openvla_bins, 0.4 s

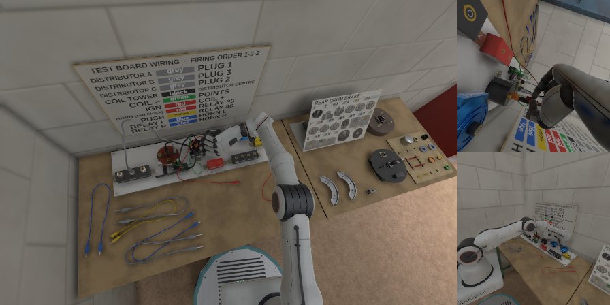R -131 -59 954, -90 -20 37, -37 81 -45, 0, tips 25 52 155, 26 77 157, 10 63 90, -14 61 80, -32 60 72. Base. Camera 989, 11 -43 -89

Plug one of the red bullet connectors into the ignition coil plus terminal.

123 127 137 123 122 135 0 128 128 128 128 128 128 128 128 128 128 128 128 128 128 128 128 128 128
